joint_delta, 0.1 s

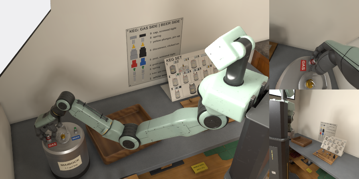R joints -28 51 76 5 -90 -6, 733 381 1024, -1 1 -100, 82 57 0, 17, tips 19 37 148, 31 74 150, 7 73 150, -13 49 71. Torso joints 590. Base. Camera -234 819 2115, 51 -58 -64, -76 -64 -3

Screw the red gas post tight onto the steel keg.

R459498504354486689485t503514497i499494498m500494498r500501497 B500500500
